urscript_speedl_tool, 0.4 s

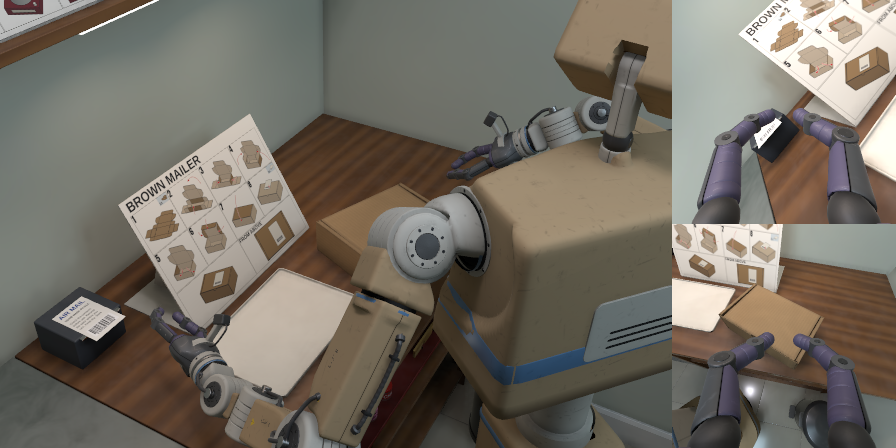R 252 838 1363, -76 57 30, 35 -2 94, 22, tips 0 -20 146, 0 19 146. L -297 928 1009, -55 4 84, 66 63 40, 20, tips 0 19 146, 0 -18 147. Base. Camera 1058, 0 58 81, 100 0 0

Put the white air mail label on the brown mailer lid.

speedl(in_tool([0.000, 0.000, 0.000, 0.00, 0.00, 0.00]), a=5) # right
rq_move(211) # right
set_thumb([0.000, 0.000, 0.000]) # right
set_index([0.000, 0.000, 0.000]) # right
speedl(in_tool([-0.138, -0.029, 0.078, 0.23, -0.35, 1.43]), a=5) # left
rq_move(214) # left
set_thumb([0.000, 0.000, 0.000]) # left
set_index([0.000, 0.000, 0.000]) # left
set_base([0.000, 0.000, 0.000])
